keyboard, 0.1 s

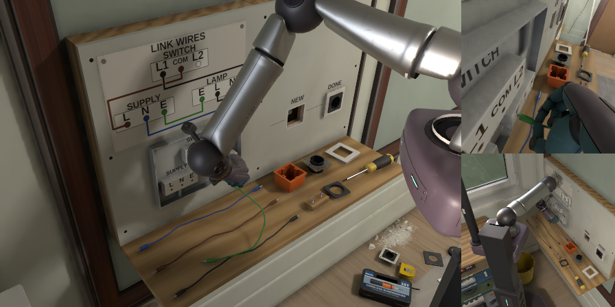R -23 686 857, -26 90 35, 80 0 61, 0, tips 17 39 106, 19 51 107, 6 44 71, -10 40 63, -21 39 57. Base. Camera 802, 0 57 82, 100 0 0

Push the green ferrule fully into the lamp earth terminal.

> a2 w1 middle 0 0 -1 little 0 0 -1
